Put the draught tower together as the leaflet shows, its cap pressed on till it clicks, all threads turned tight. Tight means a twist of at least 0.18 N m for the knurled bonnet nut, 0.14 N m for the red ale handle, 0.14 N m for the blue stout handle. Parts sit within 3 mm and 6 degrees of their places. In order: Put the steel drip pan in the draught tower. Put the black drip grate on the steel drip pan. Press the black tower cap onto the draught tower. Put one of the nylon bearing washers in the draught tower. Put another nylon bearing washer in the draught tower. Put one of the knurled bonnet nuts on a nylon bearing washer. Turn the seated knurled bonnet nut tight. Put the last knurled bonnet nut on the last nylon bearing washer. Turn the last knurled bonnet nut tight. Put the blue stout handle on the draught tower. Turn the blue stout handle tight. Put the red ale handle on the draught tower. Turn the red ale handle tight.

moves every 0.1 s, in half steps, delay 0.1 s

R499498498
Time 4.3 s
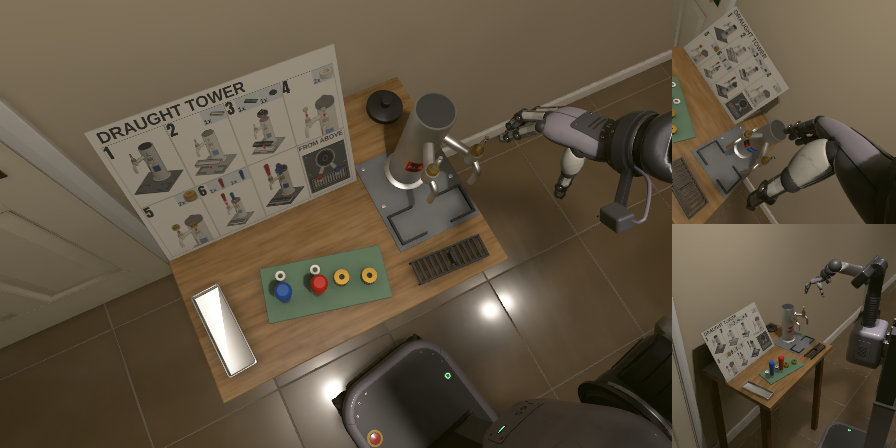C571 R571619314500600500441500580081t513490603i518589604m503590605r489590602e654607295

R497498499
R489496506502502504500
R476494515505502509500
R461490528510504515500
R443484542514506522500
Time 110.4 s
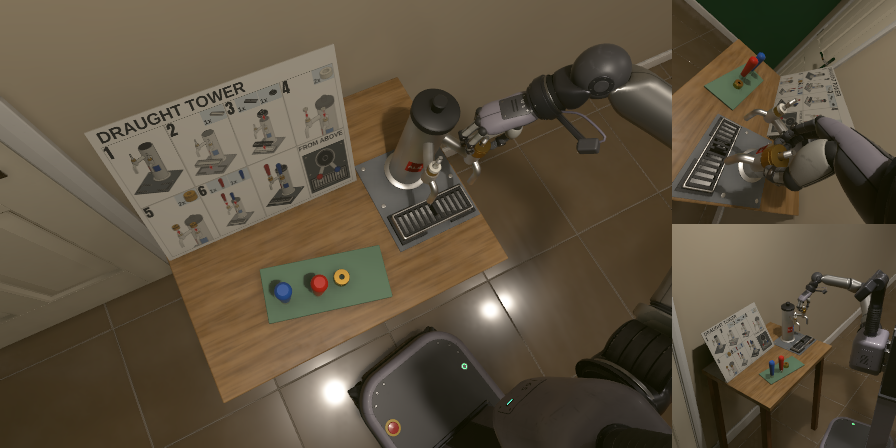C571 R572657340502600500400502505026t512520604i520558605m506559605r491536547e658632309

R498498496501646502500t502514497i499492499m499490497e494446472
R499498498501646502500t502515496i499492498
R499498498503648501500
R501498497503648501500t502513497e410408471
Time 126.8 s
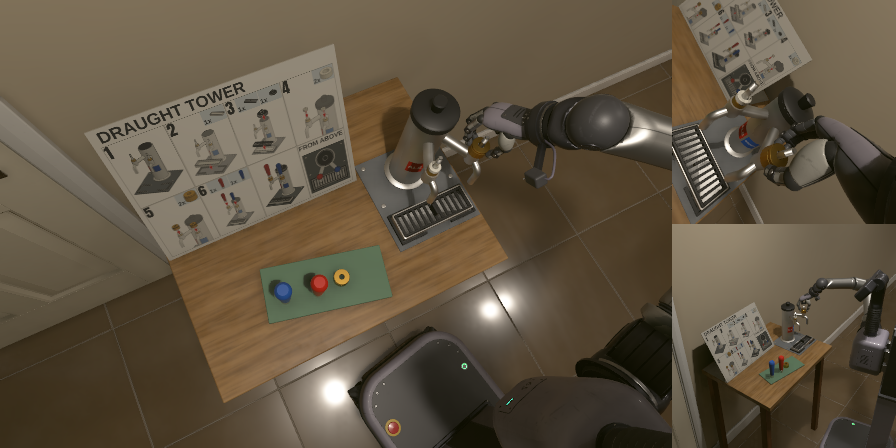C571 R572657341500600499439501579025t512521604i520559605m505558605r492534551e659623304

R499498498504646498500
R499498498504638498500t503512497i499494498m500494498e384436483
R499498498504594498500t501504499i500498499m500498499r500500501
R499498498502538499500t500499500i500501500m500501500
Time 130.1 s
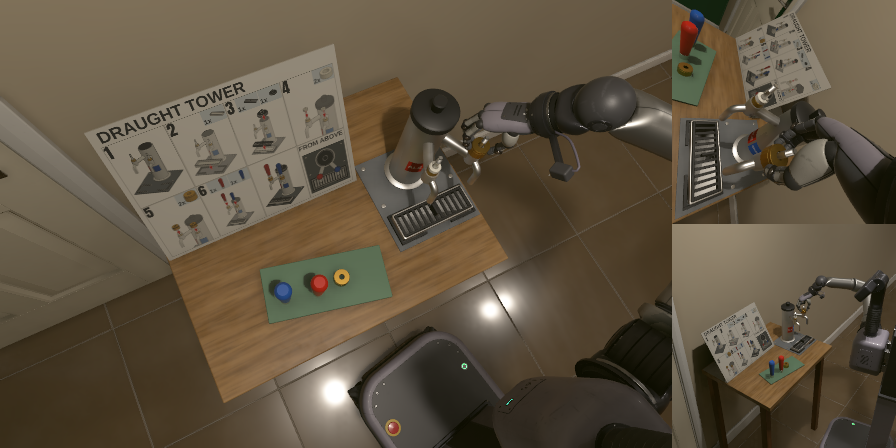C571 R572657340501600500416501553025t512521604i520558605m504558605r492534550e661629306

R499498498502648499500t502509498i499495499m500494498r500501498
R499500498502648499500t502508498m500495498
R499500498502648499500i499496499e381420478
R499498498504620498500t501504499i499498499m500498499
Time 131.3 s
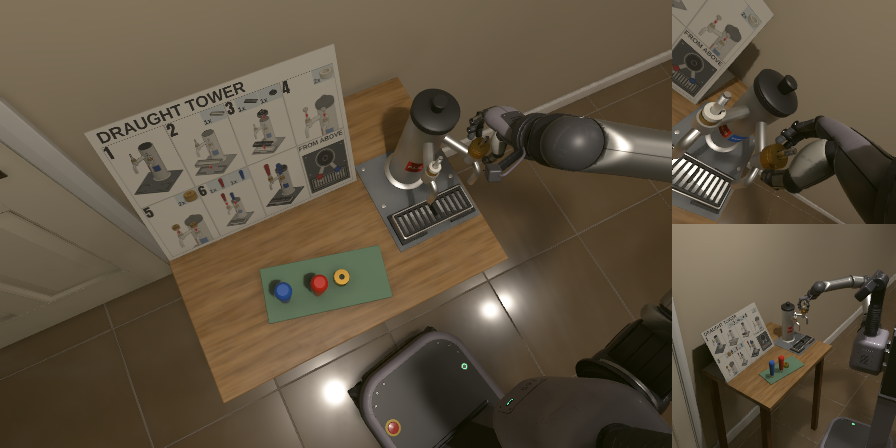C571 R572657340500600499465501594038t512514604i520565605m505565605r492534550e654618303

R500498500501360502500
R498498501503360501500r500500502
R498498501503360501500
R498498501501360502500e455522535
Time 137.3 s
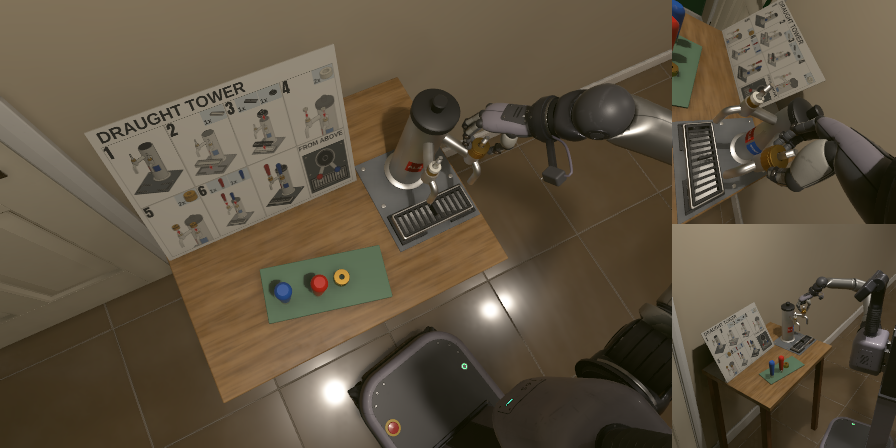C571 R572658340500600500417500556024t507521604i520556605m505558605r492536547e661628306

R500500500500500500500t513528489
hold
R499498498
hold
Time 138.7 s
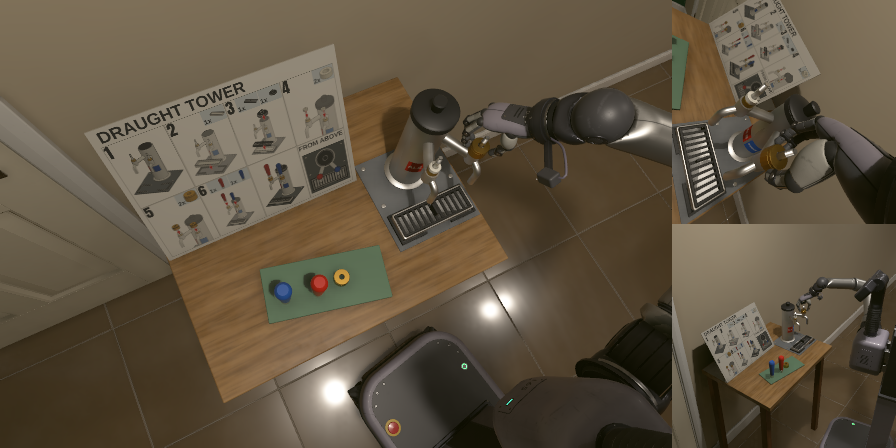C571 R572657340500600500420500560033t508517604i521562605m504563606r492536548e661627305

R499464498t502498500r500499505
R497446499t501500500
R496448497r500499504
hold
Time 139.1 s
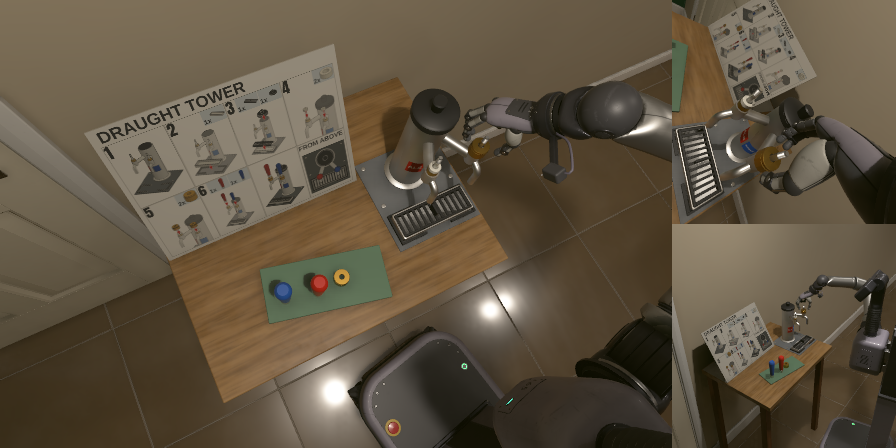C571 R572653340500600500420500560042t511512604i520566605m505567606r492534553e661625305

hold
hold
hold
R495498487500502500500t501500501
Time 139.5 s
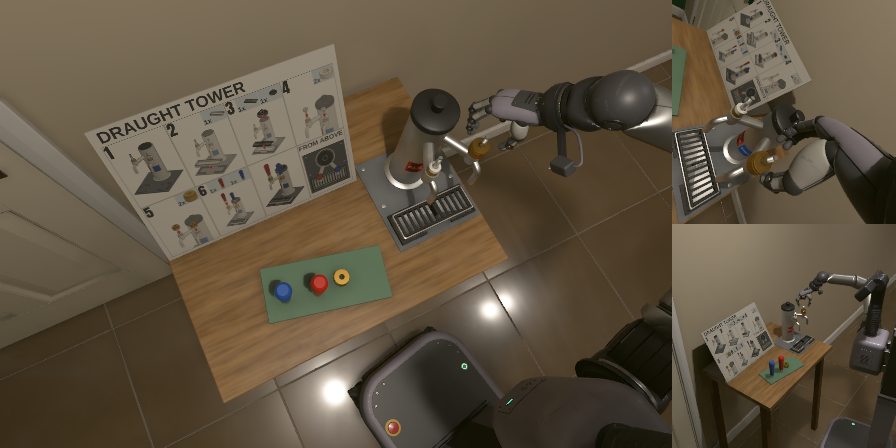C571 R572649340500600500420500560042t512512604i520566605m505567606r492534556e660624304

R487500471500504500500
R478502439500508500500t501500500e496494497
R471506409500512500500e493492499
R465516385502518499500e487490500
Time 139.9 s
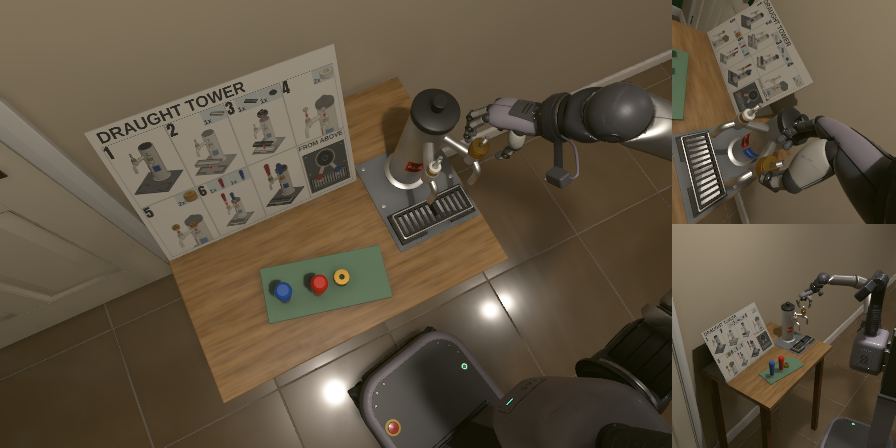C571 R570649335500600500422500563042t513512605i520566605m505567606r492534556e659623304

R459530374502520499500t500499500i500501500e476482502
R445548384500522500500
R428564400500522500500
R412578420498522501500
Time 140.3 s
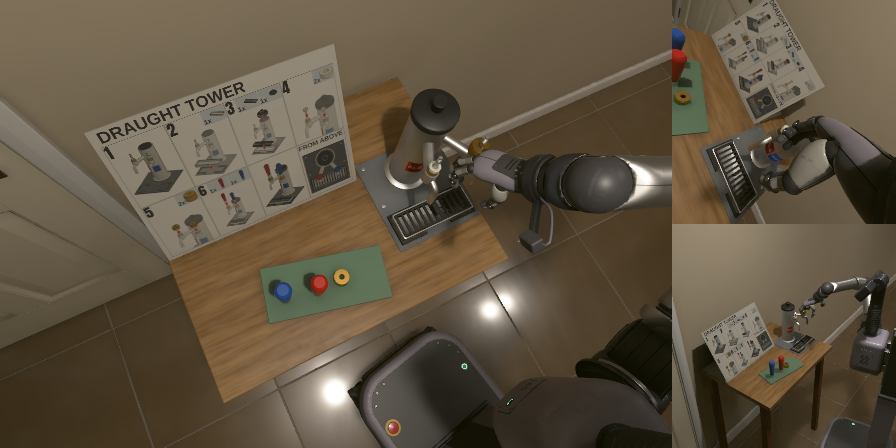C571 R562654316500600501430499571043t513512604i520567605m505567606r492534556e656620304

R401588435498520501500e376448498
R395590448498520501500e360460498
R393592453500520500500m500501500e350474495
R392592456500520500500e343488487
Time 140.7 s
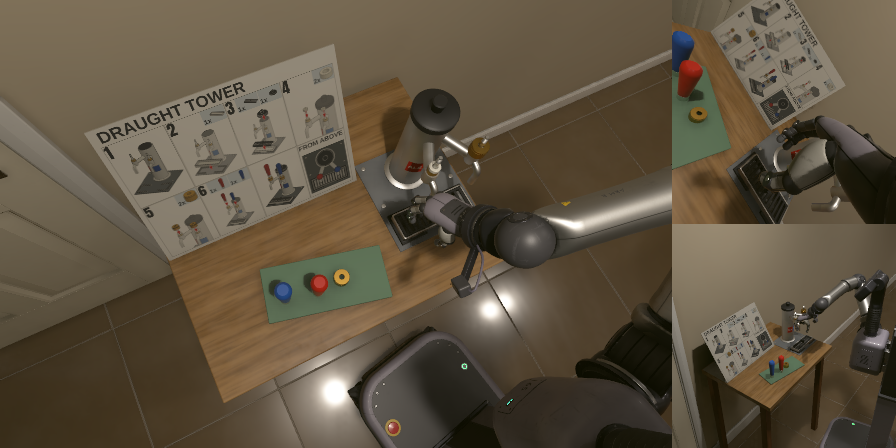C571 R547668305500600500439500579043t513511604i520567605m505567606r492534556e637611303

R392592456500520500500e342502481
R393592458499520503500e346516476
R396590458501520502500e352530471
R410582464501518502500
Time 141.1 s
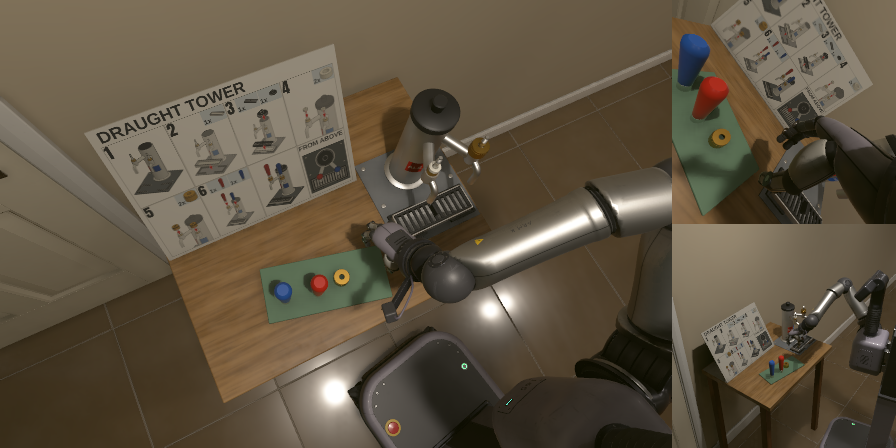C571 R529684298501600500448500586044t512511604i520567605m505568606r492534556e611610300

R428568471501514502500
R451548481501510502500
R471530488
R487514493500504500500
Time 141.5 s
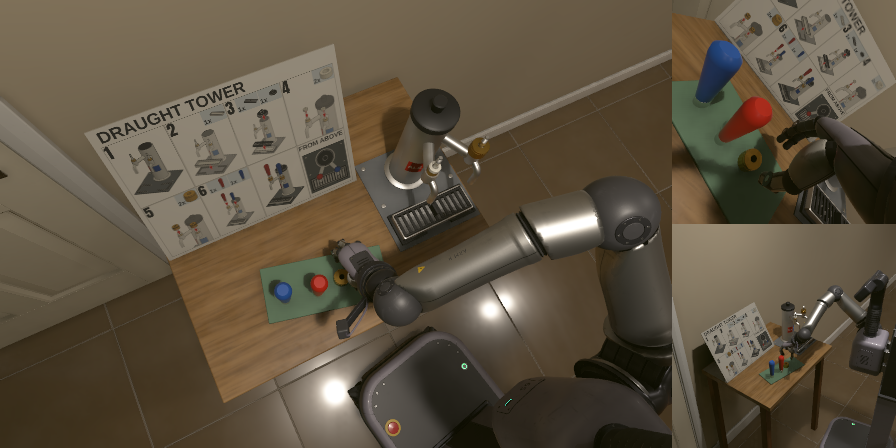C571 R517695294501600500455500589044t512511604i520567605m505568606r492534556e592616296

hold
R499500498
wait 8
R501506502
R501516502
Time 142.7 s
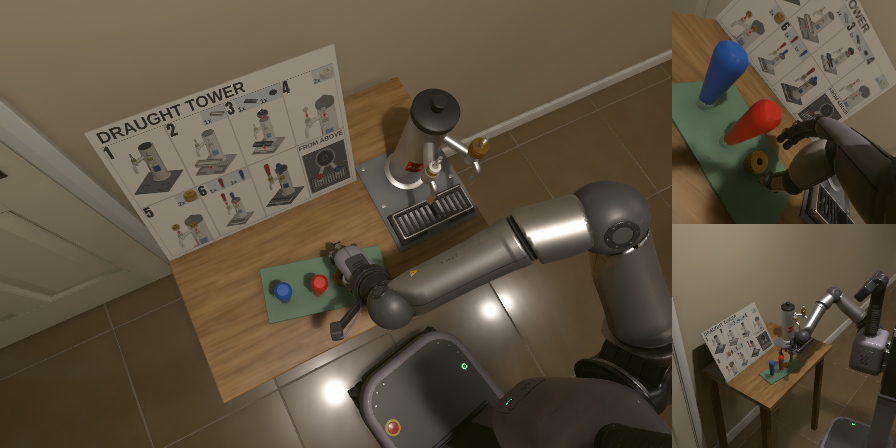C571 R516696293501600500457500590044t512511604i520567605m505568606r492534556e590617295

R501530502
R500538500
R499542498
R499540498e485520506
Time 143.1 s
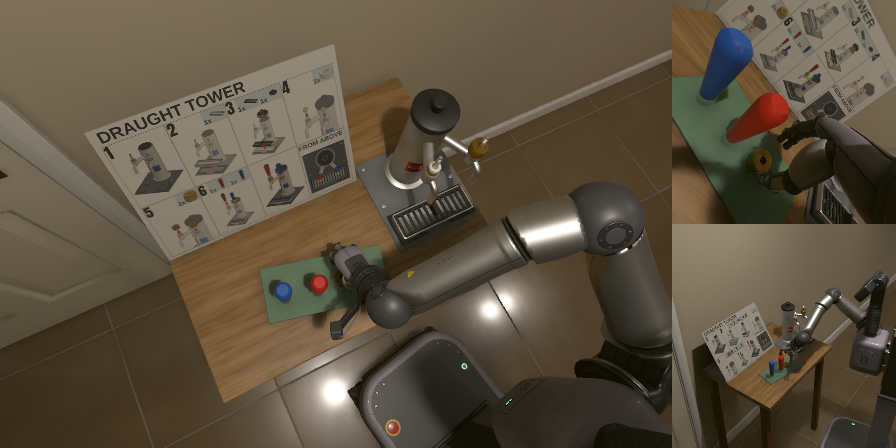C571 R516700294501600500457500590044t512511604i520567605m505568606r492534556e588618295

R500534500501500502500
R500526500t500504500i500496500m500495500
R500516500t500508500i500492500m500491500
R501508497t500505500i500498500m500497499r500500499
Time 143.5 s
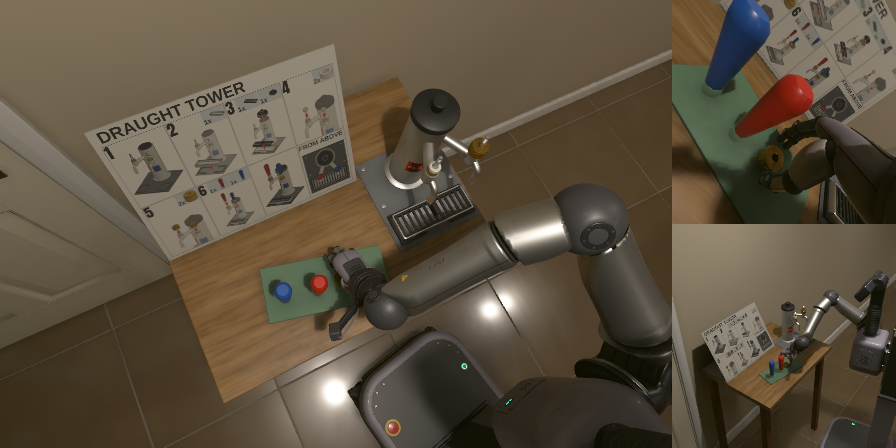C571 R516706294500600500457500590043t513512604i520566605m505567606r492534556e586621296

R501504497t500502500i500498500m500497500r499500500
Rt500504500i500495500m500495500r499500500
Ri500495500m500495500r500500501
Rt500504500i500495500
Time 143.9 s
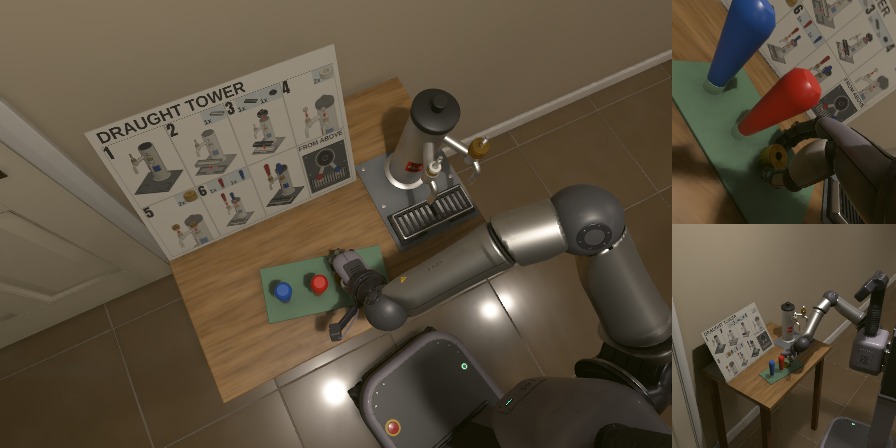C571 R516707294500600500456500590032t513517605i520562605m505561605r491534555e586622296

Ri500499499r501500500
Rt501508498i499496499m500497499r500500498
Rt501513497i499494499m500494498
Rt501514497i499493499r500500497
Rt501514496i499492498m500493497
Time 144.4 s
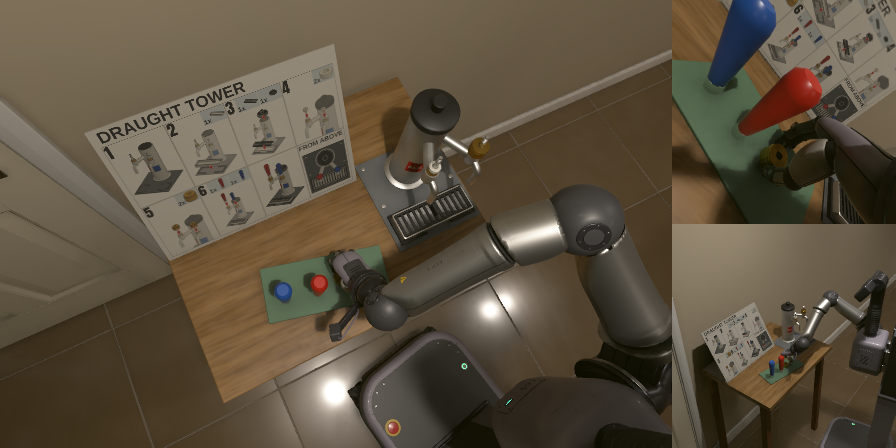C571 R516708294500600500456500590026t513520604i520559605m505558605r492534554e586622296

Ri499491498m500493498r500500498
Ri499492498r500500498
Rt501514497r500500498
hold
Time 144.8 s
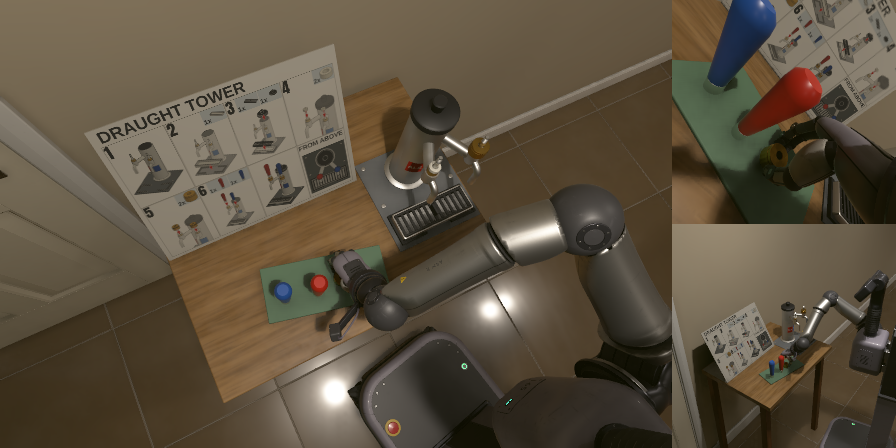C571 R516708294500600500456500590025t513520604i520558605m505557605r492534552e586622296

Rr500500498
R499492498
R499482498
R503466501500494500500t501512497i499493498m500494498r500501498
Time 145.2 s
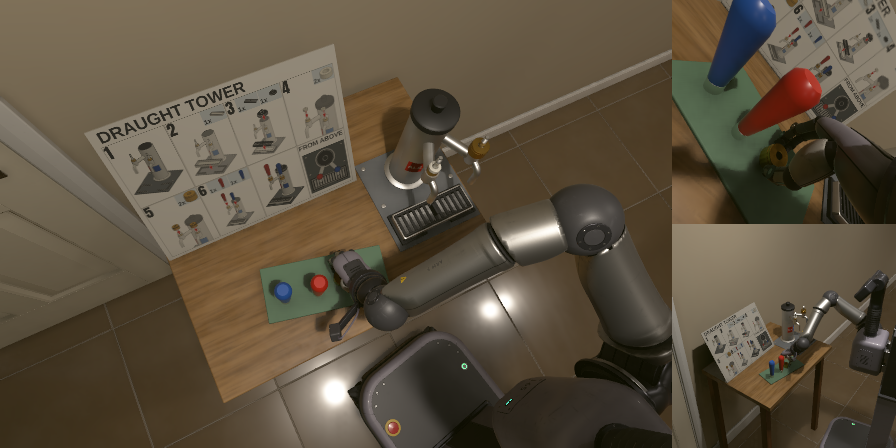C571 R516707294500600500456500590025t513520604i520558605m505557605r492534550e586622296

R507452505500482500500t501511497m500495498
R514440513500470500500i499494499
R522434520500460500500r500501499e574474533
R528430526500454500500t501513497i499493499m500494498
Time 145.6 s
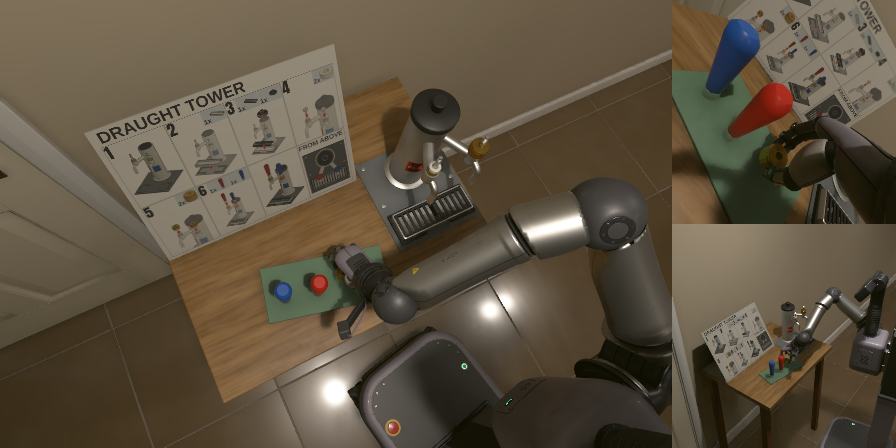C571 R517700295500600500447500585025t513520604i520558605m505557605r492535548e590618297

R532430530500452500500t501514497i499492498
R533428532500452500500r500501499
R536430533500452500500t501513497i499493498
R537430535500452500500
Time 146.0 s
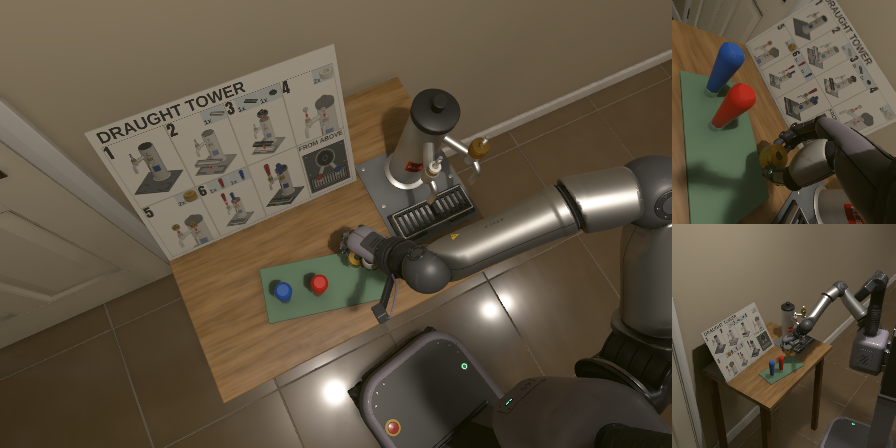C571 R522688300500600500426500568025t513520604i521558605m505557605r492536547e605614303

R538430536500452500500
R539430538500452500500t501512497m500495498e589524534
R538430536500452500500e582532533
R539430538500452500500e572538529
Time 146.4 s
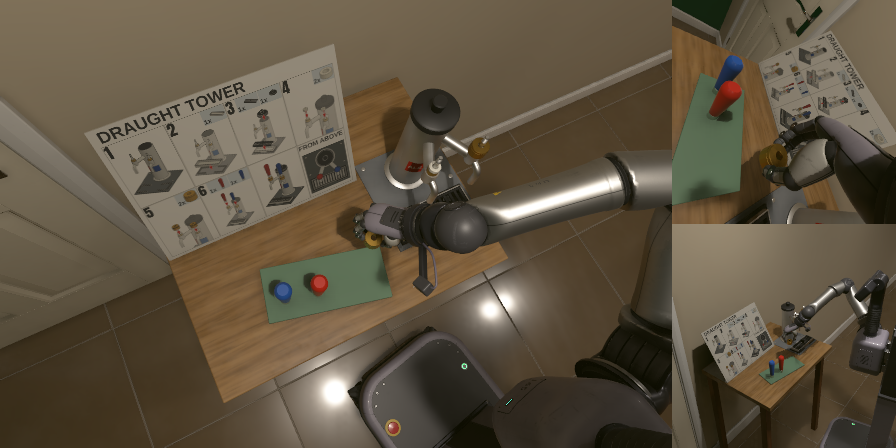C571 R529677306500600500411500545025t513520604i521558605m505557605r492536547e621615308

R539430538500450500500
R538430536500450500500
R538430536500450500500
R538432536502450499500
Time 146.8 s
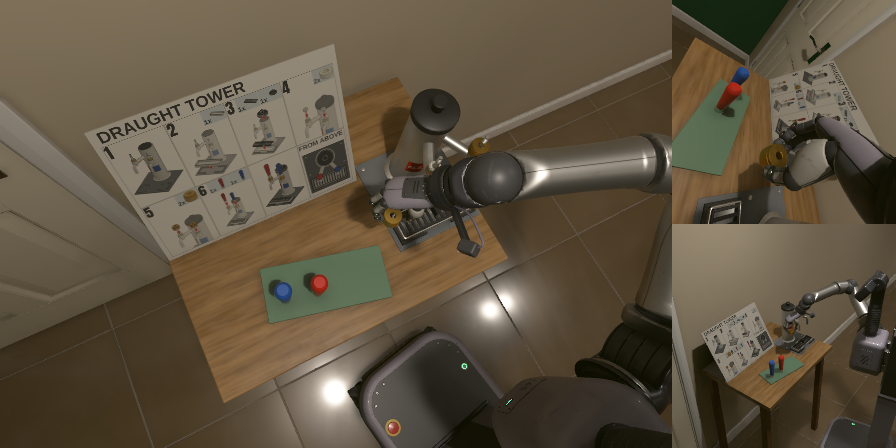C571 R535666313499600499402500519025t513520604i521558605m505557605r492536547e632622312

R538432536502450499500
R538434536502452499500t501513497
R536436537500452500500
R537440539500452500500
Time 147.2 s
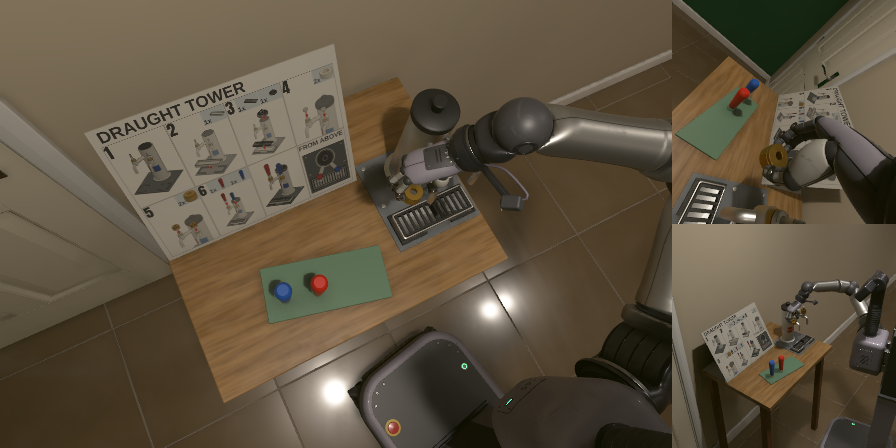C571 R542655319500600500400500491025t513520604i521558605m505557605r492536547e636626314

R538446541500452500500
R535454540500452500500
R533466539500454500500
R527476533500460500500
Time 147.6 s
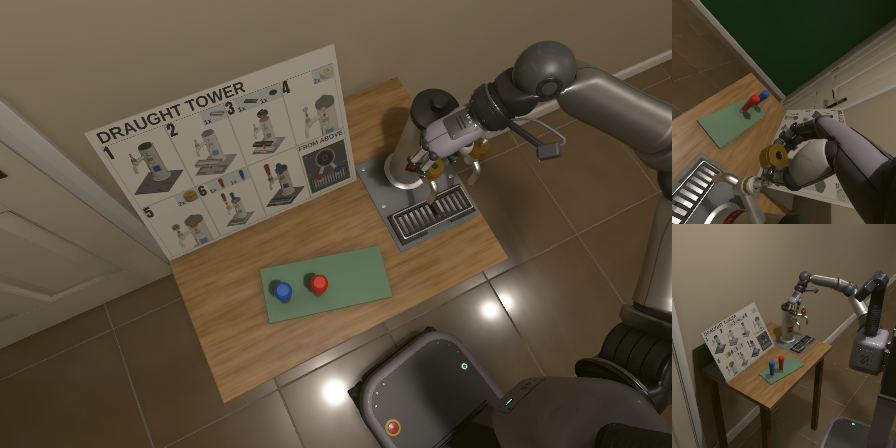C571 R548646326500600499406499465025t513520604i521558605m505557605r492536547e635628315

R520486525502470499500
R513492516502480499500
R509496509502488499500
Re494508506
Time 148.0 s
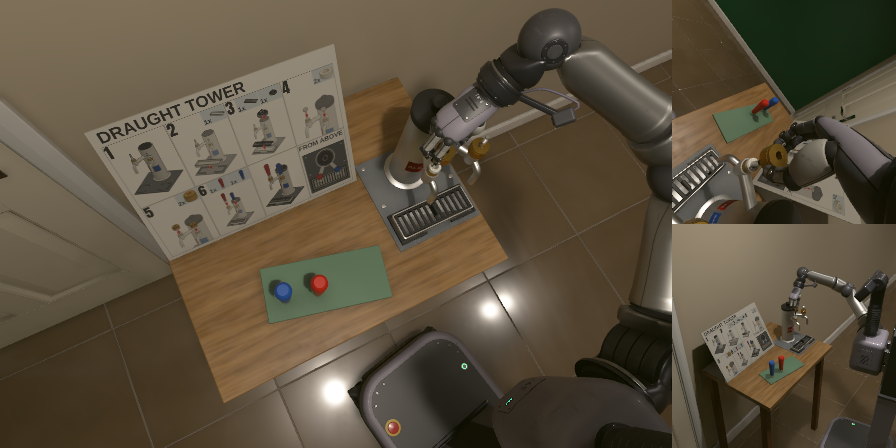C571 R551644331500600500414500449025t513520604i521558605m505557605r492536547e632628316

R502498499500496500500
hold
hold
R499498498
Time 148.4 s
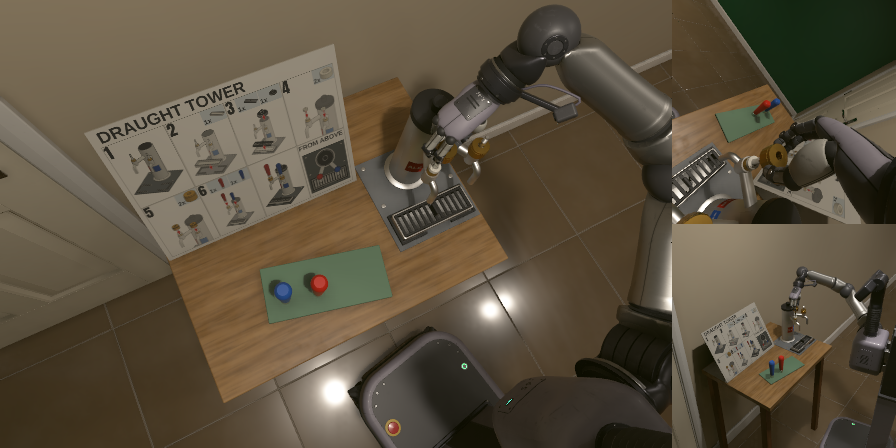C571 R552644331500600500415500447025t513520604i521558605m505557605r492536547e631629317

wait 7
R500498496
hold
hold
R498498496
hold
hold
R498498496
R497500495
R497502495
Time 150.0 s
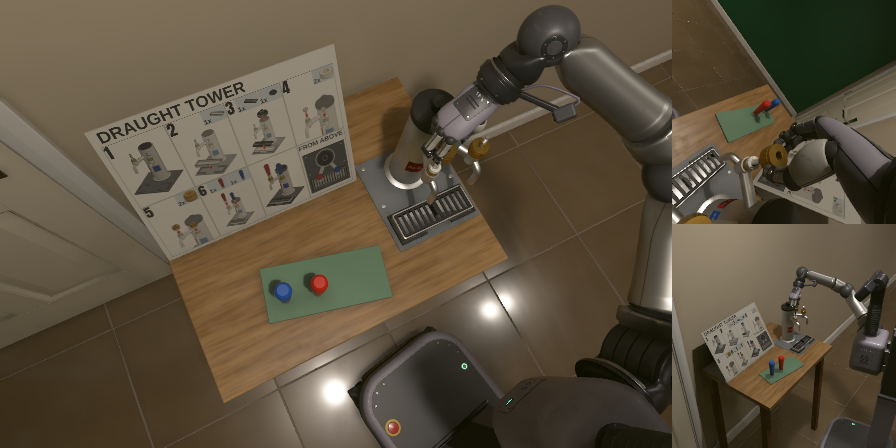C571 R552644331500600500415500447025t513520604i521558605m505557605r492536547e631629317

R497508495
R498510496
R500512496
R501512497
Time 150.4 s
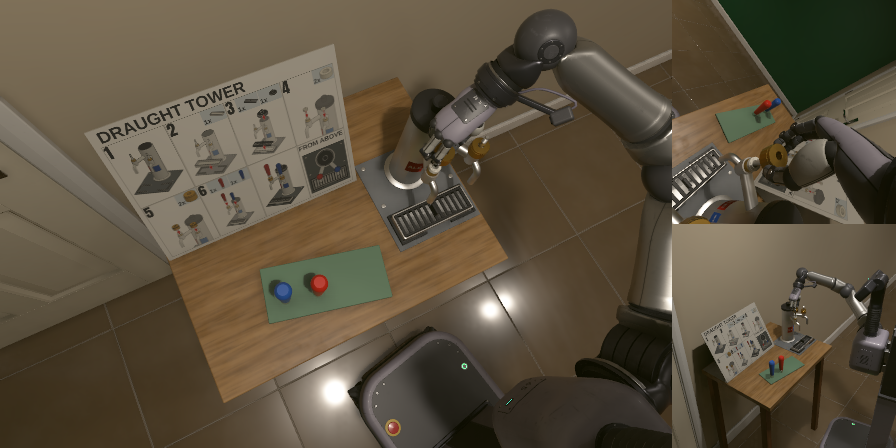C571 R551645331500600500415500447025t513520604i521558605m505557605r492536547e631630317

R501514497
R499514498
R499514498
R498512496
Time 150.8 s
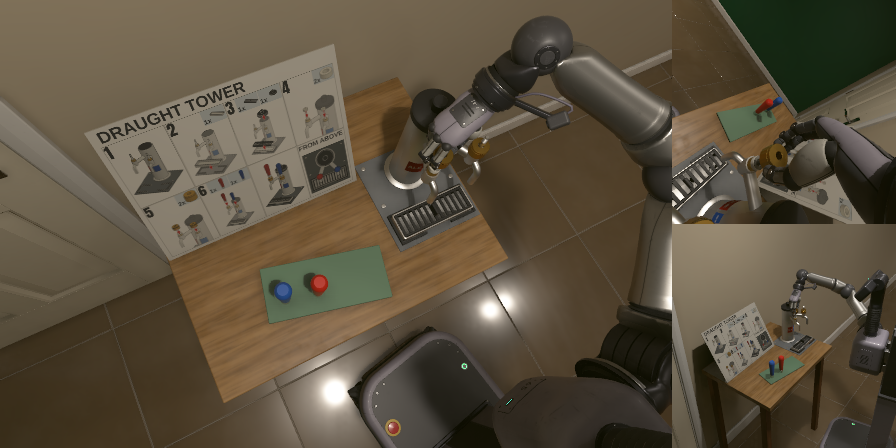C571 R551648331500600500415500447025t513520604i521558605m505557605r492536547e632631317

R498512496
R498512496
R499514498
R501514497
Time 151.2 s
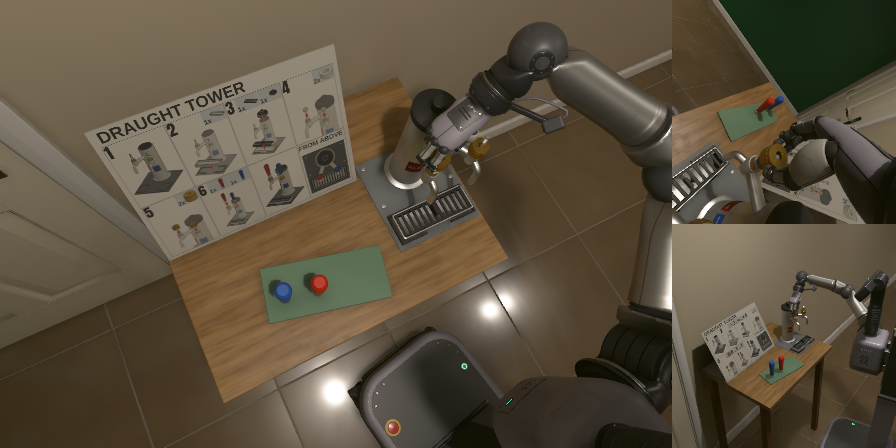C571 R551650331500600500415500447025t513520604i521558605m505557605r492536547e633632317

R501514497
R501512497
R499512498
R499512498
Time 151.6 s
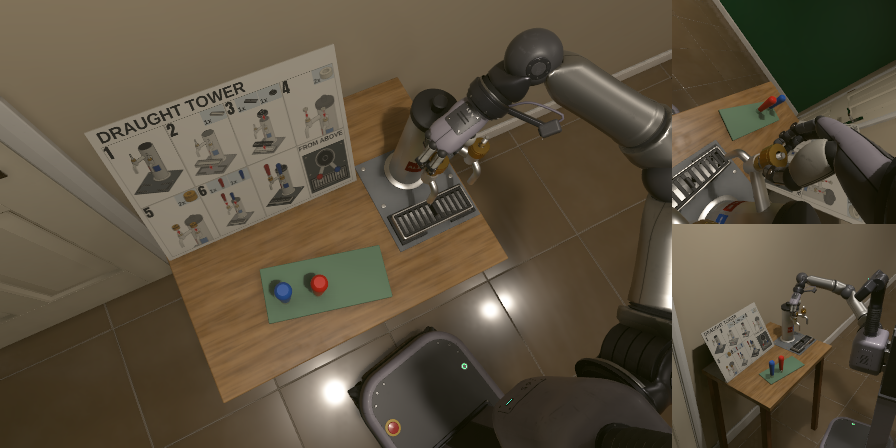C571 R551653331500600500415500447025t513520604i521558605m505557605r492536547e634633318

R499514498
R498514496
R498514496
R498510496
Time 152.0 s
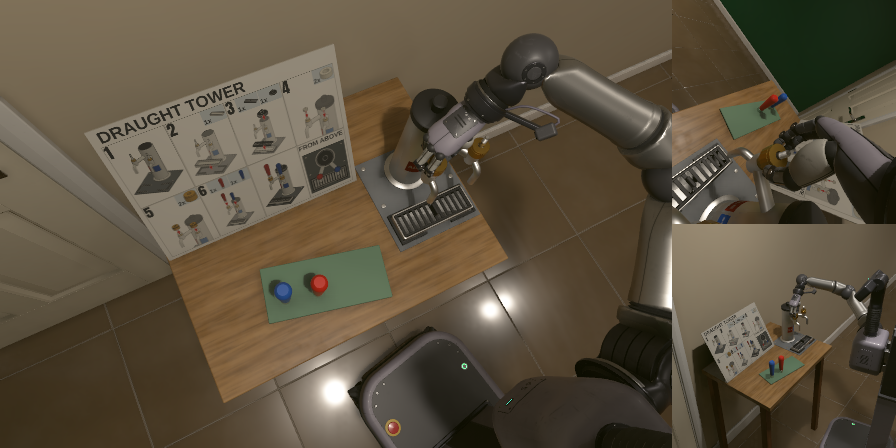C571 R551656331500600500415500447025t513520604i521558605m505557605r492536547e634634318

hold
hold
R500498496
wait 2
R501498497502546499500i498493498m501496499
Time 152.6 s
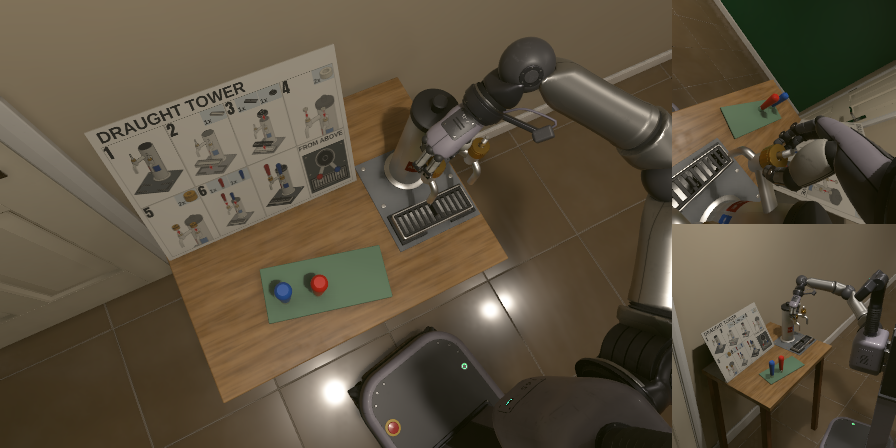C571 R551657331500600500415500447025t512520604i521557605m505557605r492536547e635634318

R501498497502592499500t501512497e557482483
R500498496502630499500t501511498
R500498496500642500500t502511498i499494499
R498498496499646503500e533448464
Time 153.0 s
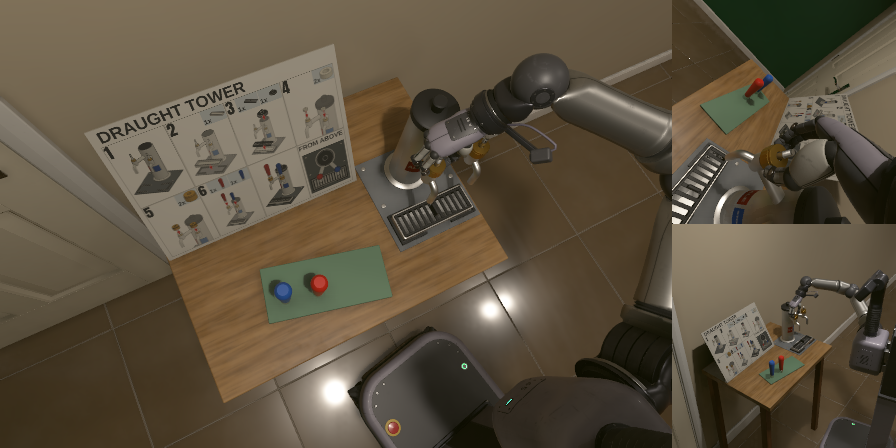C571 R551657331501600501401501484025t511520604i520558605m506557605r492536547e642632316

R500498496499646503500
R498498496501646502500t504510498m500496499
R498498496503646501500t504509498e444420460
R498498496503648501500t504508499i499494499m499496500
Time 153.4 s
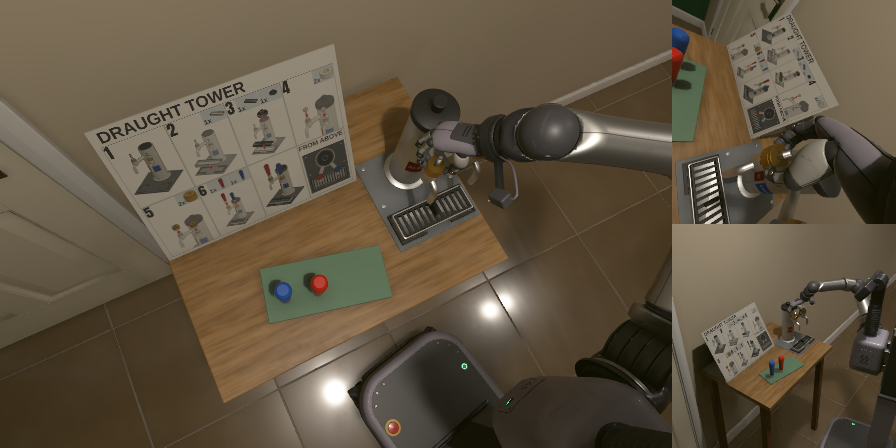C571 R552657331501600498421502561026t511520604i520558605m506558605r492536547e644622310

R498498496503648501500t504507499i499495499r500500501e398432457
R498498496504648498500m500496499
R498500496504640498500t503505499i499496499m500498499e380462463
R498498496504596498500t500502500i500499500m500499500
